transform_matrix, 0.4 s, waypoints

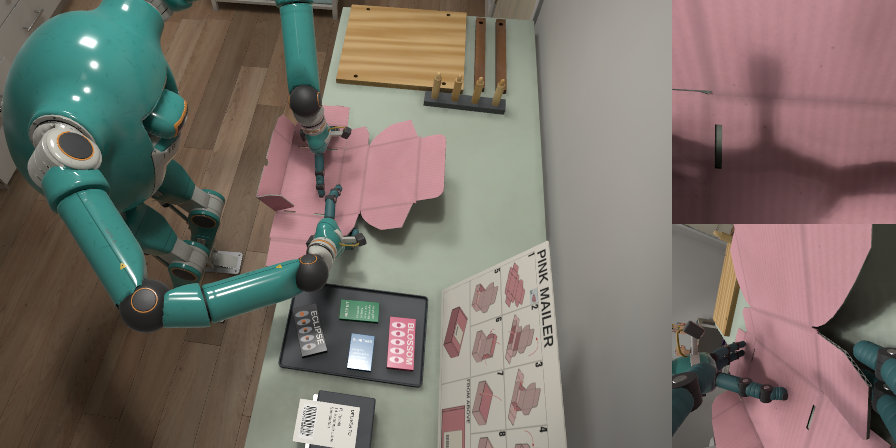R 579 -131 77, 14 88 -44, 31 -47 -83, 100, tips 0 -59 145, 12 58 147, -12 58 147. L 507 62 -2, 18 2 -98, 2 -100 -2, 126, tips 0 102 125, 12 -102 129, -12 -103 128. Base. Camera 692 -752 1095, -11 50 -86, 99 16 -3
right matrix: 0.941 0.306 0.142 0.579 0.018 -0.466 0.885 -0.131 0.337 -0.830 -0.444 0.077; gripper: 0.100; thumb: 0.000 -0.059 0.145; index: 0.012 0.058 0.147; middle: -0.012 0.058 0.147
left matrix: 0.983 0.024 0.180 0.507 0.020 -1.000 0.024 0.062 0.180 -0.020 -0.983 -0.002; gripper: 0.126; thumb: 0.000 0.102 0.125; index: 0.012 -0.102 0.129; middle: -0.012 -0.103 0.128
base: 0.000 0.000 0.000

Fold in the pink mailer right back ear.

right matrix: 0.980 0.182 0.079 0.552 0.014 -0.460 0.888 -0.081 0.198 -0.869 -0.453 0.118
left matrix: 0.985 0.014 0.174 0.505 0.009 -0.999 0.032 0.064 0.175 -0.030 -0.984 -0.013; thumb: 0.000 0.098 0.129; middle: -0.012 -0.096 0.133
